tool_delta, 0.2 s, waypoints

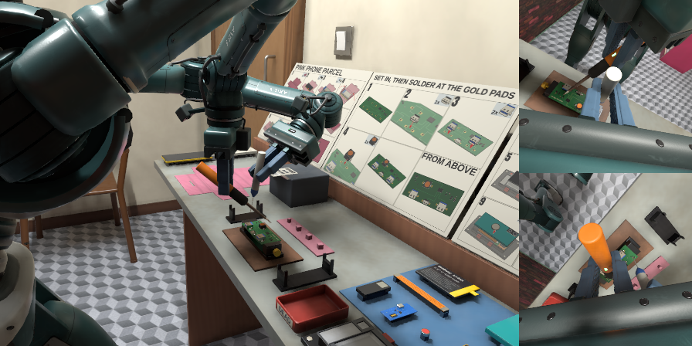R -58 262 706, 0 100 5, 17 -5 98, 18. L 4 248 745, -69 53 -49, -64 -14 76, 14. Base. Camera 388, 1 32 95, 100 -2 0

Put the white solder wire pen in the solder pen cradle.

R440449517495477478482 L489543494503448510486 B500501500
